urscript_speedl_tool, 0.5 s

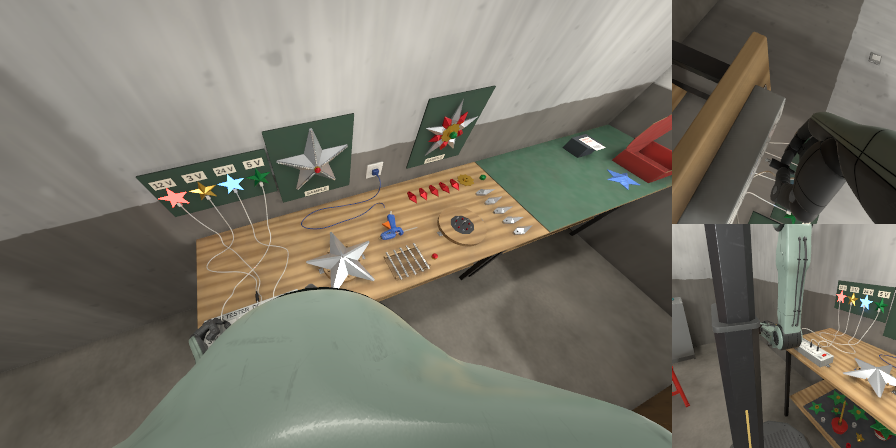R -382 830 164, 32 26 91, -94 -4 34, 0, tips 23 41 128, 25 67 131, 8 54 76, -13 52 67. Base. Camera 916, 0 83 56, 100 0 0

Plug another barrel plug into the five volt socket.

speedl(in_tool([0.010, 0.002, 0.004, 0.00, 0.00, 0.00]), a=5)
rq_move(255)
set_thumb([0.000, 0.000, 0.000])
set_index([0.000, 0.000, 0.000])
set_middle([0.000, 0.000, -0.002])
set_ring([0.000, 0.000, 0.000])
set_base([0.000, 0.000, 0.000])
